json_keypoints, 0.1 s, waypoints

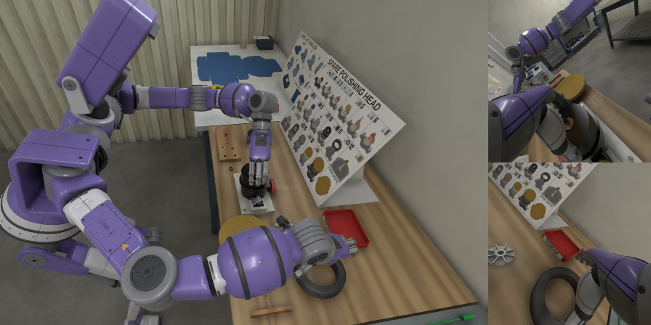R 647 -366 55, -1 3 -100, 94 34 0, 96, tips 15 -35 108, 21 128 108, 4 129 110, -12 129 106. L 533 -55 101, 0 1 -100, 21 98 0, 80, tips 8 0 124, 24 -94 126, 4 -95 125, -12 -91 122. Base. Camera 369 -699 703, 15 75 -65, 98 -17 3
{"right": {"points": [648.6, -369.6, 174.6, 592.3, -385.6, 54.8, 701.4, -346.2, 54.5], "thumb": [15.0, -34.8, 107.9], "index": [21.1, 128.0, 108.4], "middle": [4.1, 128.7, 109.7], "ring": [-12.5, 128.9, 106.1]}, "left": {"points": [533.3, -55.4, 220.7, 543.6, -6.1, 100.9, 522.8, -103.5, 100.5], "thumb": [7.7, 0.0, 124.2], "index": [24.0, -94.2, 125.9], "middle": [4.5, -95.0, 125.5], "ring": [-12.3, -90.5, 121.5]}, "base": [0.0, 0.0, 0.000]}

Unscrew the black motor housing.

{"right": {"points": [648.4, -370.1, 174.5, 592.2, -386.1, 54.8, 701.3, -346.8, 54.4], "thumb": [15.0, -35.0, 107.5], "index": [21.1, 129.1, 107.5], "middle": [4.1, 128.2, 110.1], "ring": [-12.4, 129.2, 106.6]}, "left": {"points": [533.9, -55.5, 221.0, 514.1, -17.7, 101.1, 553.5, -92.8, 100.9], "thumb": [19.7, -31.0, 123.2], "index": [20.0, -76.2, 125.9], "middle": [4.1, -85.5, 124.5], "ring": [-12.3, -91.0, 121.5]}, "base": [-0.2, 0.3, 0.000]}
